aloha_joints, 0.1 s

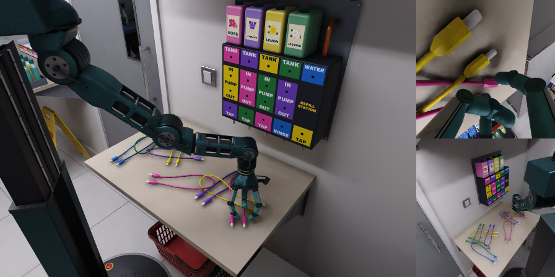R joints 8 41 39 3 -80 96, 556 -150 916, -16 -58 -80, -21 -77 60, 37, tips 0 30 106, 22 13 152, -22 13 152. Torso joints 823. Base. Camera 338 -815 1713, 12 82 -56, 99 -16 -2
[0.142, 0.713, 0.689, 0.057, -1.397, 1.681, 0.25, 0.000, 0.030, 0.106, 0.022, 0.013, 0.152, -0.022, 0.013, 0.152, 0.823, 0.000, 0.000, 0.000]

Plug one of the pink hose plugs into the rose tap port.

[0.143, 0.728, 0.631, 0.060, -1.352, 1.675, 0.25, 0.000, 0.029, 0.106, 0.023, 0.013, 0.153, -0.023, 0.013, 0.153, 0.823, 0.000, 0.000, 0.000]
